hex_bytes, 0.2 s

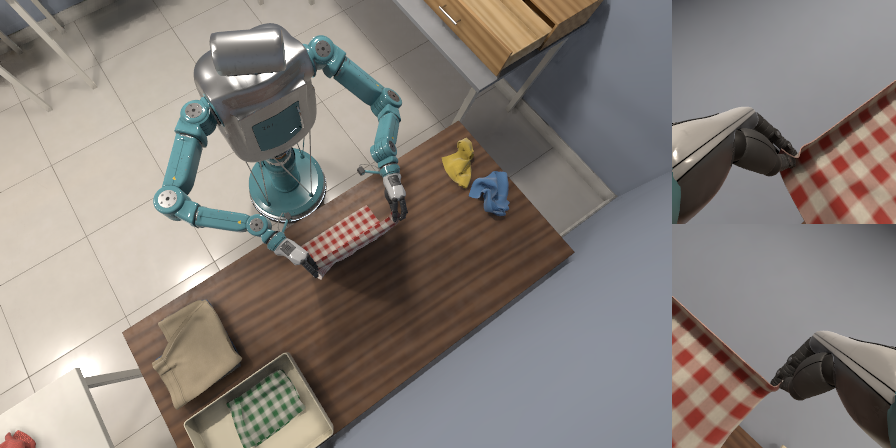R -59 1124 191, 57 68 -46, 49 -73 -47, 0, tips 10 49 121, 20 39 121, 4 52 128. L 198 1125 366, 14 68 -72, -25 73 63, 0, tips 14 -41 124, 22 -48 125, 2 -49 125. Base. Camera 1487, 0 96 29, 100 0 0

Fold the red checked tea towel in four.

7AB8069978358057FEFFF8008008008008008008008008007787F49957E67F780CFFE800800800800800800800800800800800800
